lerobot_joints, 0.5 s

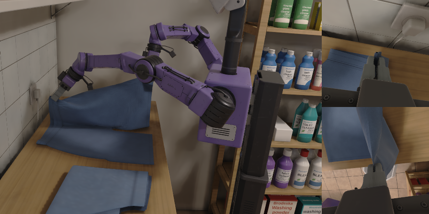R joints 137 44 73 116 -26 -93 78, 406 -85 1130, 11 22 -97, 30 -94 -18, 2. L joints 115 -16 13 35 -18 -60 67, 770 87 1033, 59 19 -79, 31 -95 0, 8. Torso joints 726. Base. Camera 49 1261 1492, 19 -92 -34, -97 -23 8
{"right_j1.pos": 137.2, "right_j2.pos": 44.4, "right_j3.pos": 73.3, "right_j4.pos": 115.8, "right_j5.pos": -26.4, "right_j6.pos": -93.1, "right_j7.pos": 78.0, "right_grip.pos": 3, "left_j1.pos": 114.8, "left_j2.pos": -15.8, "left_j3.pos": 12.6, "left_j4.pos": 34.6, "left_j5.pos": -18.1, "left_j6.pos": -60.5, "left_j7.pos": 67.4, "left_grip.pos": 9, "t1.pos": 725.5, "forward.pos": 0.0, "left.pos": 0.0, "turn_left.pos": 0.0}

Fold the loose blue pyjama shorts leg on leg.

{"right_j1.pos": 137.8, "right_j2.pos": 45.5, "right_j3.pos": 72.7, "right_j4.pos": 116.7, "right_j5.pos": -26.4, "right_j6.pos": -93.3, "right_j7.pos": 78.5, "right_grip.pos": 0, "left_j1.pos": 112.5, "left_j2.pos": -16.9, "left_j3.pos": 12.9, "left_j4.pos": 30.5, "left_j5.pos": -17.5, "left_j6.pos": -62.4, "left_j7.pos": 66.8, "left_grip.pos": 6, "t1.pos": 725.5, "forward.pos": -0.8, "left.pos": 0.0, "turn_left.pos": 0.1}
